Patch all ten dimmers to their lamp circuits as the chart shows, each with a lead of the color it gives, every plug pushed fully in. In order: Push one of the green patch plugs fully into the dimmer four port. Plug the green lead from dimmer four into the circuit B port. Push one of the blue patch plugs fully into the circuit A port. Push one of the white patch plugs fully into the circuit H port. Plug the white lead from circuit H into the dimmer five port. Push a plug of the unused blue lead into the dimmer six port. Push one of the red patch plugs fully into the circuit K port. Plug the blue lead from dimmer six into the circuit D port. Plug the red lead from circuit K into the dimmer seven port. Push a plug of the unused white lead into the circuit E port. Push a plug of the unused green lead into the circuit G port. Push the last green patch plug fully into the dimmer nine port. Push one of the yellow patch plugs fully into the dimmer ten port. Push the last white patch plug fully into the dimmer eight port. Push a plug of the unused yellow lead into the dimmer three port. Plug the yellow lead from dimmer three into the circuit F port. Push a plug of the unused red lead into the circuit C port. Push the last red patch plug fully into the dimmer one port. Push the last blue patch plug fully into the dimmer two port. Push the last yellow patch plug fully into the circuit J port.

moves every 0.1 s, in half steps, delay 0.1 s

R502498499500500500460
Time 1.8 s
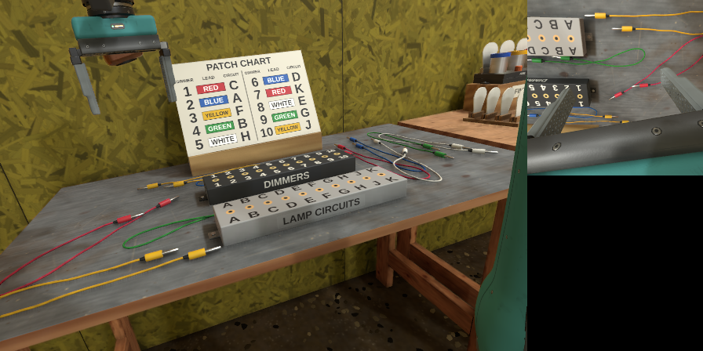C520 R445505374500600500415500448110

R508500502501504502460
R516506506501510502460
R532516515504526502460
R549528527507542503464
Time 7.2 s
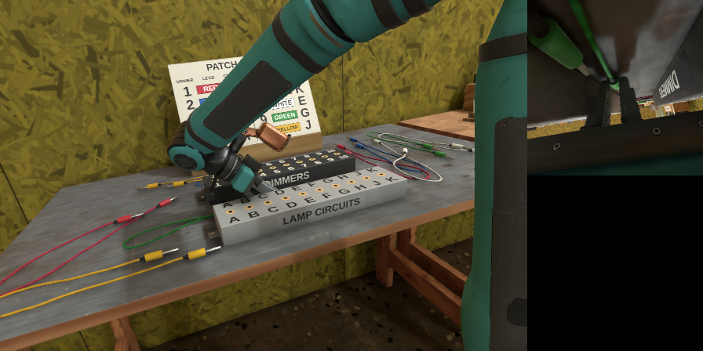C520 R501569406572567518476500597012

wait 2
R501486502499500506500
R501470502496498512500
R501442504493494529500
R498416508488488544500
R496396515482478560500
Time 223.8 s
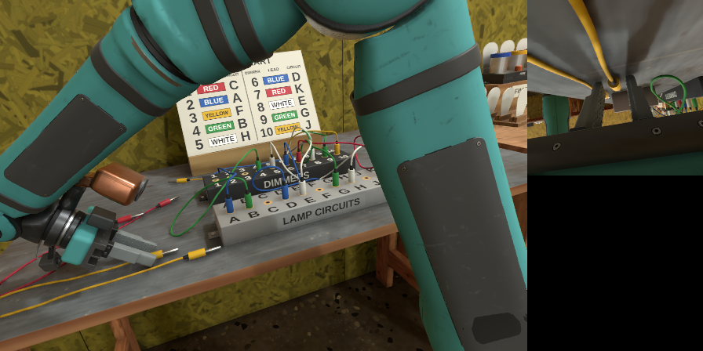C520 R441569361573564524469500595026

hold
hold
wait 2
R502484499497500507500
R502468499497498514500
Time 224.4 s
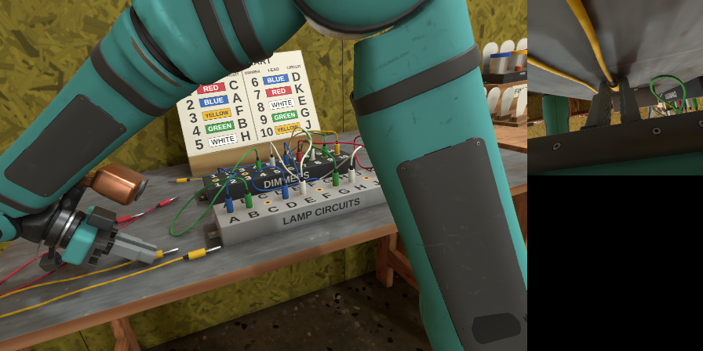C520 R441569361573564524469500595011

R502436503492492524500
R506406508487482535500
R509378518483468543500
R512362526479452545500
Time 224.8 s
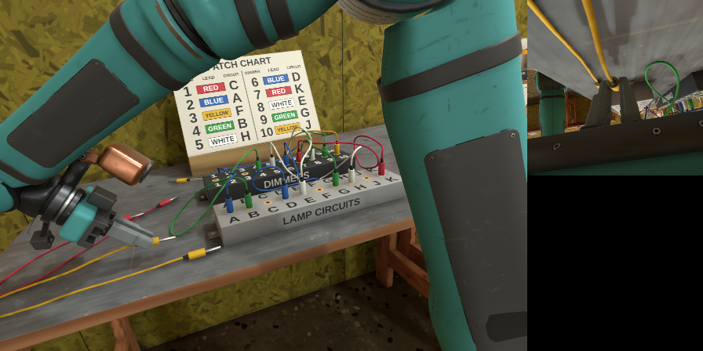C520 R441560362563574524464500593011

R515356531477440544500
R517358537474432541500
R521366546472428538500
R526380557470428534500
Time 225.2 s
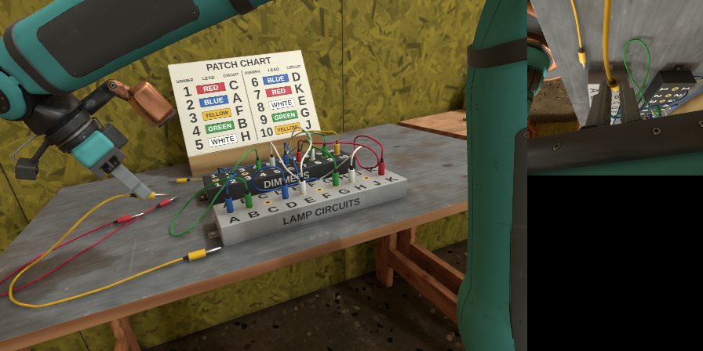C520 R443539367536589528437501577011

R532406570467428529500
R540432582464430526500
R553460595464430521500
R568478603462430518500
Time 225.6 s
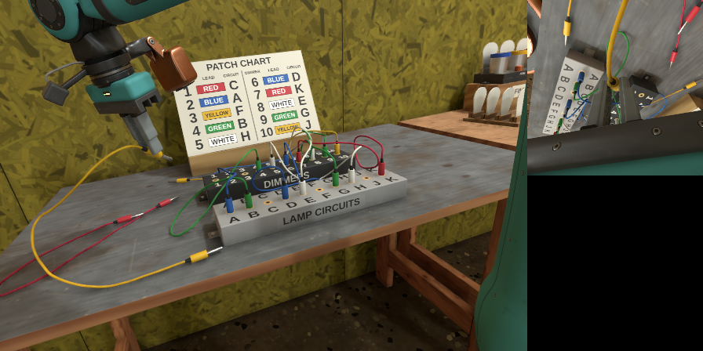C520 R447524378511598519412501548011

R586490601459428515500
R602496596457426511500
R612498586457426507500
R616498584458424502500
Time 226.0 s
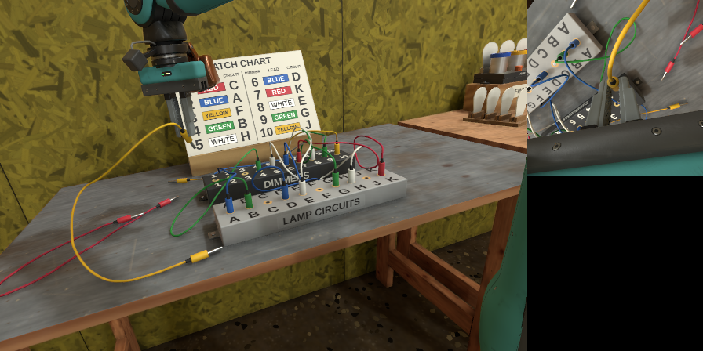C520 R460523394500600498401500510011

R604498589458424494500
R588498600460424490500
R562502615462424487500
R540508622466424484500
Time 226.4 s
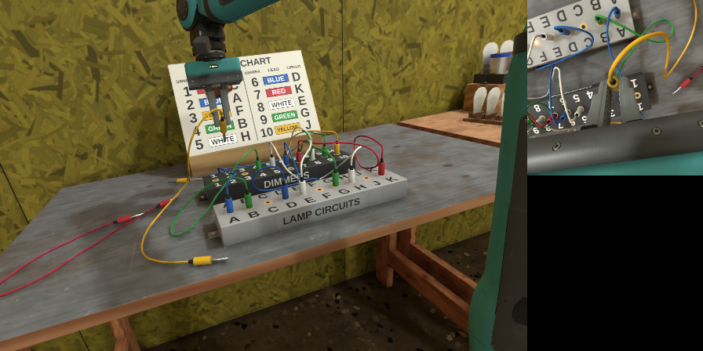C520 R476523408507597477405499470011

R522524613468426480500
R512546595470430477500
R509574564471434474500
R506596542472438473500
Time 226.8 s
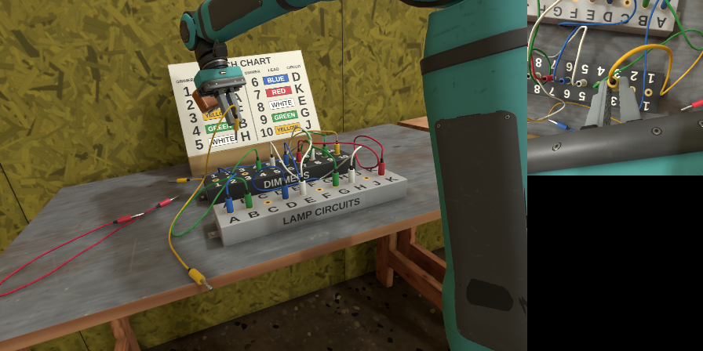C520 R480527426527590467423500436011

R504604521475450473500
R502596511481464474500
R502572503488480482500
R503548501492492488500
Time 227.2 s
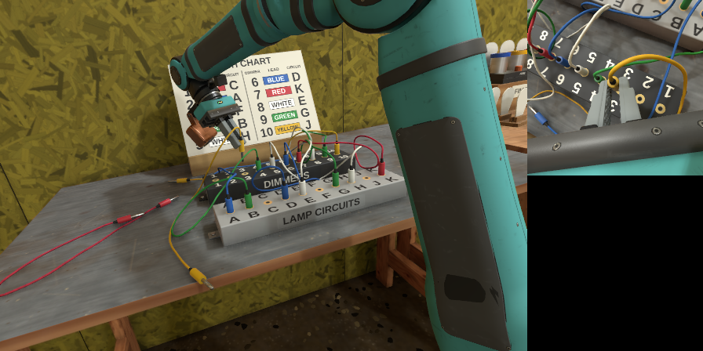C520 R480543430549580465443500418011

R502524499
hold
hold
hold
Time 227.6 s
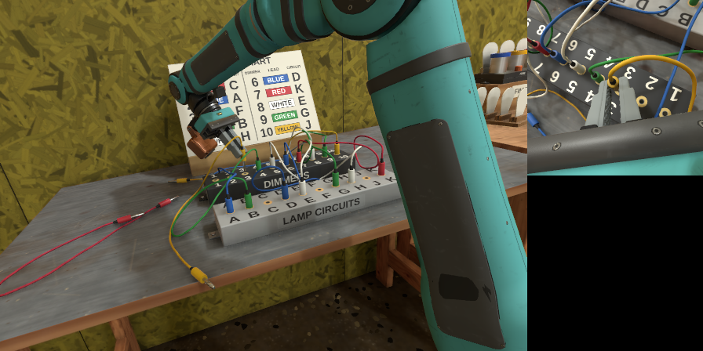C520 R480548430552577465444500417011

R502498499
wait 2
R502502499498500497500
R502506499
R502510499498498494500
R502512499
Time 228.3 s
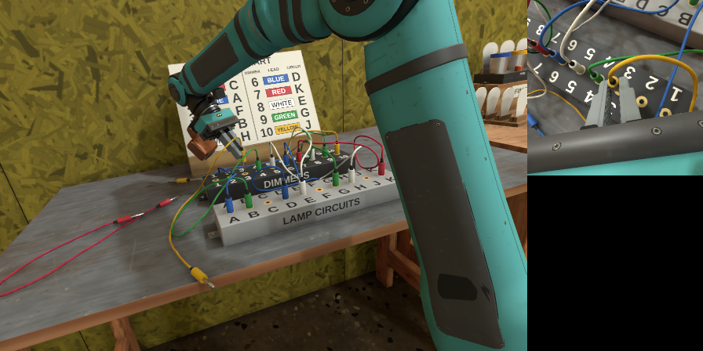C520 R480549430553576464444500417011

R502512499
R502512499500500500500
R502512499
R502516499
